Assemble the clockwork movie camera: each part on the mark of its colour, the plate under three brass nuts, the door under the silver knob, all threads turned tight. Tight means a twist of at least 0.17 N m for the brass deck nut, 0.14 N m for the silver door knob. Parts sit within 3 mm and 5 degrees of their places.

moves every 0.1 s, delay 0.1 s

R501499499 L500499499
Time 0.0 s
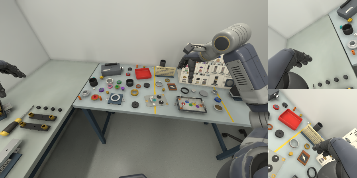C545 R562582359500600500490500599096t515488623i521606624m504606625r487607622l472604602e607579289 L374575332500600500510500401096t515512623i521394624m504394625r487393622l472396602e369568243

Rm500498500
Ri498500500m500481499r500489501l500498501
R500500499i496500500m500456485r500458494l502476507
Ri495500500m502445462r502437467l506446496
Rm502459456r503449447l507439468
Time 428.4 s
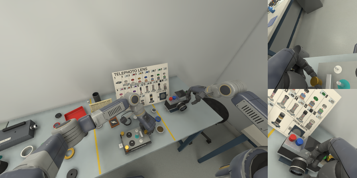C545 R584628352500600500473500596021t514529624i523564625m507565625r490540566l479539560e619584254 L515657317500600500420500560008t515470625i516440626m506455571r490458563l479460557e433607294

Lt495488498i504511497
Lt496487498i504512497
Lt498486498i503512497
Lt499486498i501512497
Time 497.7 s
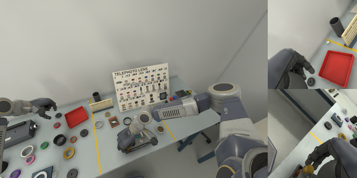C545 R489657296500600500411500455011t513533624i524559626m506559625r490542556l478541551e581574313 L387627331500600500494500400021t515478625i515428626m506456574r490460566l479461560e390614238

R501500500501518500500e499481504
R501500500501518500500t507527489i496483493r500501500l500501500
R500500500500518500500t509531486i496481492m499486493
R501500500500518500500t510534484i496480491m499484492
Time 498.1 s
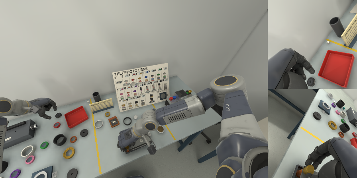C545 R489657297500600500402500481011t511533624i524558625m506559625r490543556l478542551e581568315 L387627331500600500494500400021t515478625i515428626m506456574r490460566l479461560e390614238

R501499500500518501500t510536483i496479491
R500499499500512501500t510532485i494481491m501487493
Rt510532484i491481491
Rt511533483i490481490m500486493e497497502
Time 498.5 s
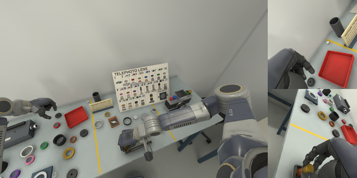C545 R489657297499600500400499498009t512535623i525560626m506558624r490543556l478542551e585575310 L387627331500600500494500400021t515478625i515428626m506456574r490460566l479461560e390614238

Rt511533484i494475489
Rm500487494
Rt511534483i493475488m501490495
R500499498500504500500
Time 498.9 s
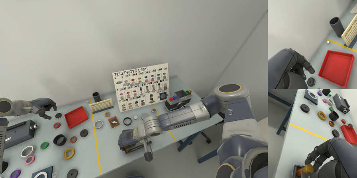C545 R489657297499600500400499498009t513534624i525560626m505555624r490543556l478542551e585574310 L387627331500600500494500400021t515478625i515428626m506456574r490460566l479461560e390614238

R500499497500507500500
R500499497500509500500t511535483m501492496
R500499497500509500500
R500499497500509500500
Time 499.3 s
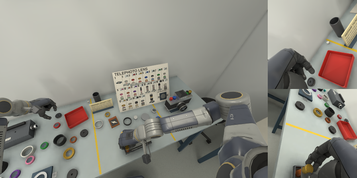C545 R489657297499600500401499510009t512534624i523561626m506556624r490543556l478542551e589583306 L387627331500600500494500400021t515478625i515428626m506456574r490460566l479461560e390614238

R500499497500509499500
R500499497500509499500
R500499497500510500500t513535483
R500499497500510500500
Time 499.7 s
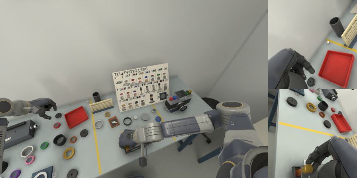C545 R489657297500600501403500524009t512534624i523561626m506555624r490543556l478542551e591591300 L387627331500600500494500400021t515478625i515428626m506456574r490460566l479461560e390614238

R500499496499509500500
R500499495499509500500
R500499495500508500500t514535482i496472487m499494497
R499499495500505500500
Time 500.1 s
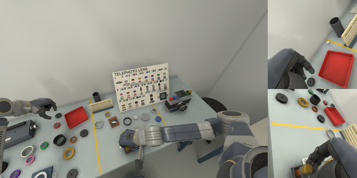C545 R489657297500600500407500536008t512534624i523561626m506554623r490543556l478542551e591597296 L387627331500600500494500400021t515478625i515428626m506456574r490460566l479461560e390614238

R499499495
R499499495i494472486m500498499
hold
hold
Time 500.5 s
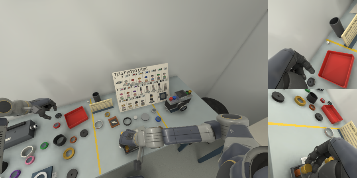C545 R489657297500600501408500539006t512535623i526560626m506552622r490543556l478542551e591599295 L387627331500600500494500400021t515478625i515428626m506456574r490460566l479461560e390614238

R500499498500500500500t515534482i493471485m500499500
hold
hold
hold
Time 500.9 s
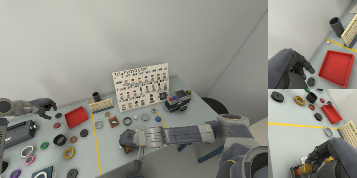C545 R489657298500600501408499539006t512535623i525561626m506552623r490543556l478542551e592599295 L387627331500600500494500400021t515478625i515428626m506456574r490460566l479461560e390614238

R500500499500500500500t516534482m500500501
hold
hold
hold
Rt512525489i495478490
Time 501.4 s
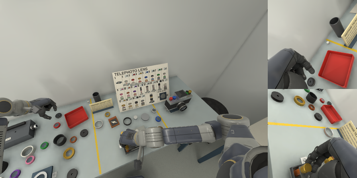C545 R489657298499600501408499539006t513535623i525561626m506552624r490543556l478542551e592599295 L387627331500600500494500400021t515478625i515428626m506456574r490460566l479461560e390614238

Rt504508498i499493498
Rt499499500i501501500m500501500
R499499495t498497500i504503501m500503500
Rt499496500i502504500m500504500
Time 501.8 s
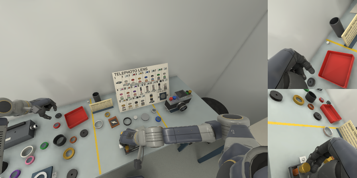C545 R489657298499600501408499539010t513533624i523563627m506553623r490543556l478542551e592599294 L387627331500600500494500400021t515478625i515428626m506456574r490460566l479461560e390614238

Rt501496500i501504500m500506501
Rt502490500i500508499m500514501r500498504l500500503
Rt502490500i500506499m500513501r500499504l501498505
Rt501495501r500498507l501497504
